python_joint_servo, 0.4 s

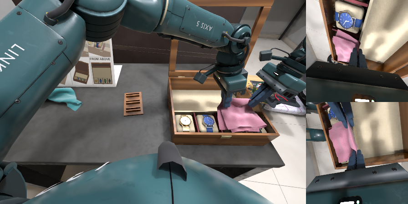R joints 77 65 -71 97 -72 95 -60, 427 -297 104, -16 34 -93, 99 8 -14, 3. L joints 114 -19 -122 63 -33 57 156, 416 -208 105, -12 -30 -95, 99 8 -15, 4. Torso joints 260. Base. Head 6 49. Camera 107 8 435, 66 7 -75, 10 -100 0
right.servo_j([1.336, 1.138, -1.230, 1.694, -1.263, 1.664, -1.049])
right.gripper.move(0.003)
left.servo_j([1.998, -0.330, -2.122, 1.099, -0.581, 0.993, 2.722])
left.gripper.move(0.004)
torso.move(0.260)
base.move(0.000, 0.000, 0.000)
head.move(0.100, 0.851)

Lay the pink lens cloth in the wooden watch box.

right.servo_j([1.327, 1.081, -1.234, 1.614, -1.300, 1.642, -1.098])
right.gripper.move(0.006)
left.servo_j([1.956, -0.348, -2.149, 1.017, -0.600, 1.004, 2.686])
left.gripper.move(0.006)
head.move(0.101, 0.851)
